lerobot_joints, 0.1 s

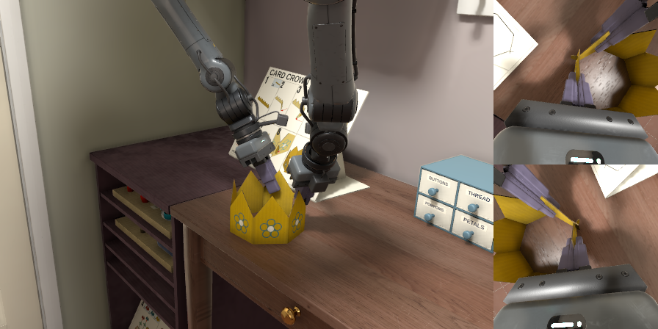R joints 49 5 -127 37 -7 12 -110, 487 -36 68, 18 47 -86, 94 -35 0, 4. L joints 50 10 -124 45 -6 4 -106, 480 50 69, 24 -44 -87, -88 -47 0, 4. Torso joints 691. Base. Camera -244 -759 521, 58 73 -35, 79 -62 1
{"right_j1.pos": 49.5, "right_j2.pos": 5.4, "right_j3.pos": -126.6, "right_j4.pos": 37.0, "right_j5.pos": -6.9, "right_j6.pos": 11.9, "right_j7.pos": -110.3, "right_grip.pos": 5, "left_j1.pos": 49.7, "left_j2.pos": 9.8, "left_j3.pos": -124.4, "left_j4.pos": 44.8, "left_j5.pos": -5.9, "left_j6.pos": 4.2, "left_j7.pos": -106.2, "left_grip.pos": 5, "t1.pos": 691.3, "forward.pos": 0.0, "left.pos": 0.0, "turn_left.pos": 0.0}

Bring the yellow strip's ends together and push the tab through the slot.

{"right_j1.pos": 49.3, "right_j2.pos": 5.2, "right_j3.pos": -126.6, "right_j4.pos": 36.6, "right_j5.pos": -6.8, "right_j6.pos": 12.1, "right_j7.pos": -110.4, "right_grip.pos": 30, "left_j1.pos": 49.8, "left_j2.pos": 9.8, "left_j3.pos": -124.4, "left_j4.pos": 44.7, "left_j5.pos": -6.0, "left_j6.pos": 4.3, "left_j7.pos": -106.1, "left_grip.pos": 27, "t1.pos": 691.2, "forward.pos": -0.1, "left.pos": 0.1, "turn_left.pos": 0.0}
